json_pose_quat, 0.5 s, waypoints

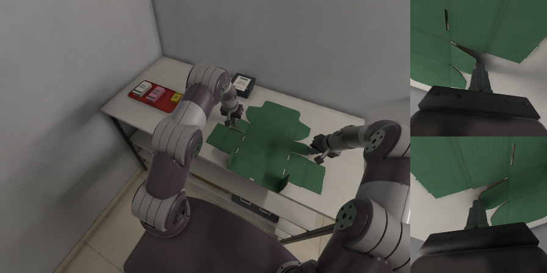R 600 -190 27, 29 15 -95, 6 98 17, 0. L 598 188 30, 29 -15 -95, -7 98 -18, 0. Base. Head 29 54. Camera 8 35 719, 51 28 -81, 48 -88 0
{"right": {"position": [0.600, -0.190, 0.027], "rotation": [0.143, 0.044, 0.985, 0.081], "gripper": 0.000}, "left": {"position": [0.598, 0.188, 0.030], "rotation": [0.143, -0.046, 0.985, -0.083], "gripper": 0.000}, "base": [0.000, 0.000, 0.000], "head": [0.499, 0.950]}

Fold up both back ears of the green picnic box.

{"right": {"position": [0.602, -0.140, 0.064], "rotation": [0.138, 0.052, 0.978, 0.145]}, "left": {"position": [0.599, 0.139, 0.067], "rotation": [0.138, -0.051, 0.978, -0.147]}, "base": [0.000, 0.000, 0.001], "head": [0.499, 0.951]}
